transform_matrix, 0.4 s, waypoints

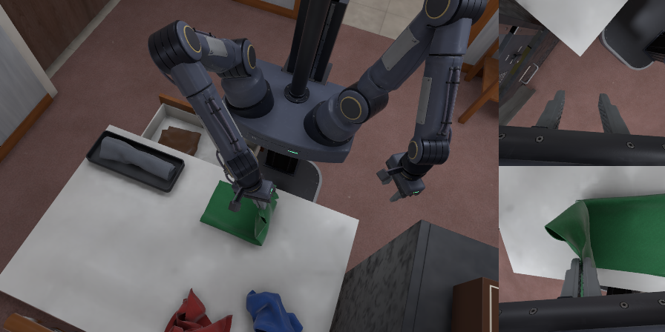R 395 29 941, 0 32 -95, 0 -95 -32, 3. L 244 364 1023, 0 0 -100, -82 -57 0, 45. Base. Camera 800 98 1940, -45 -13 -88, -36 93 5
right matrix: 1.000 -0.003 0.001 0.395 -0.004 -0.946 0.323 0.029 0.000 -0.323 -0.946 0.941; gripper: 0.003
left matrix: 0.572 -0.820 0.004 0.244 -0.820 -0.572 0.002 0.364 0.000 -0.004 -1.000 1.023; gripper: 0.045
base: 0.000 0.000 0.000

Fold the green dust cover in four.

right matrix: 1.000 -0.004 -0.001 0.395 -0.003 -0.941 0.338 0.018 -0.002 -0.338 -0.941 0.941; gripper: 0.000
left matrix: 0.572 -0.820 0.003 0.244 -0.820 -0.572 0.003 0.364 0.000 -0.004 -1.000 1.023
